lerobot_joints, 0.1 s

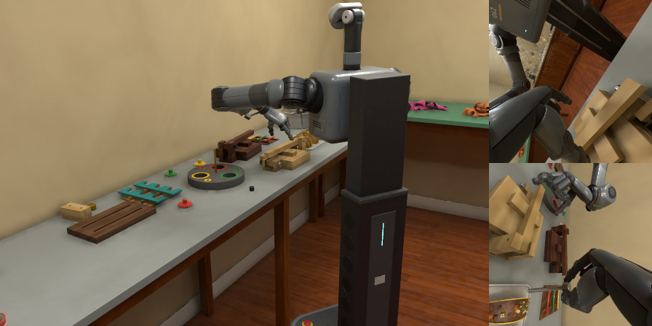R joints 35 46 -24 104 70 -58 -60, 672 -147 211, 62 4 -79, 5 99 9, 6, tips 17 31 123, 25 61 125, 6 45 64, -14 43 56. L joints 66 57 -78 85 -48 67 49, 510 46 147, 24 -38 -89, 84 54 0, 65, tips 17 8 123, 29 -103 124, 6 -44 75, -13 -40 66. Torso joints 748. Base. Camera -1371 1020 712, 88 -36 -31, -39 -92 -4
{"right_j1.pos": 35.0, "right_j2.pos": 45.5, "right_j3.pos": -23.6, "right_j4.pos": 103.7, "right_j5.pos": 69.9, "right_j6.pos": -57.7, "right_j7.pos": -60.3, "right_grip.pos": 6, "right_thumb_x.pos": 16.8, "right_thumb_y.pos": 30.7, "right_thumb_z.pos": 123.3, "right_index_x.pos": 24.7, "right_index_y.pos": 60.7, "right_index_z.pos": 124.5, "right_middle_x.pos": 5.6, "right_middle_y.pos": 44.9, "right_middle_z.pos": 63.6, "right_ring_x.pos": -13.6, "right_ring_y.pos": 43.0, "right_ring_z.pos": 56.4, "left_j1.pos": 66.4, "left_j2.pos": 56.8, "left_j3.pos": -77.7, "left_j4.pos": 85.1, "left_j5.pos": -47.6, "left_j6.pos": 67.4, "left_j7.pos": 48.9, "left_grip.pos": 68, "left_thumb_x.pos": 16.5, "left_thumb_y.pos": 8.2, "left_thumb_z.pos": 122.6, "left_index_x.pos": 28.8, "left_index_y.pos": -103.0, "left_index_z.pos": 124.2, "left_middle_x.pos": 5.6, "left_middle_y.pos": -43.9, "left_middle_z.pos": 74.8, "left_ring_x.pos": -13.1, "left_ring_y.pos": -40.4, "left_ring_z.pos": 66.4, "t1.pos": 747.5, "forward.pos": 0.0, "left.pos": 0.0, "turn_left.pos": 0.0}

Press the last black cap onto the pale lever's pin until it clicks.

{"right_j1.pos": 35.0, "right_j2.pos": 45.5, "right_j3.pos": -23.5, "right_j4.pos": 103.8, "right_j5.pos": 69.9, "right_j6.pos": -57.7, "right_j7.pos": -60.3, "right_grip.pos": 0, "right_thumb_x.pos": 19.0, "right_thumb_y.pos": 41.9, "right_thumb_z.pos": 120.3, "right_index_x.pos": 23.8, "right_index_y.pos": 48.8, "right_index_z.pos": 120.4, "right_middle_x.pos": 5.6, "right_middle_y.pos": 45.0, "right_middle_z.pos": 63.6, "right_ring_x.pos": -13.5, "right_ring_y.pos": 43.1, "right_ring_z.pos": 56.5, "left_j1.pos": 60.1, "left_j2.pos": 66.8, "left_j3.pos": -75.0, "left_j4.pos": 95.1, "left_j5.pos": -45.9, "left_j6.pos": 64.5, "left_j7.pos": 46.3, "left_grip.pos": 46, "left_thumb_x.pos": 16.5, "left_thumb_y.pos": -6.1, "left_thumb_z.pos": 123.8, "left_index_x.pos": 26.8, "left_index_y.pos": -88.0, "left_index_z.pos": 125.2, "left_middle_x.pos": 5.6, "left_middle_y.pos": -43.2, "left_middle_z.pos": 75.4, "left_ring_x.pos": -13.3, "left_ring_y.pos": -40.4, "left_ring_z.pos": 65.7, "t1.pos": 747.6, "forward.pos": 0.1, "left.pos": 0.0, "turn_left.pos": 0.0}
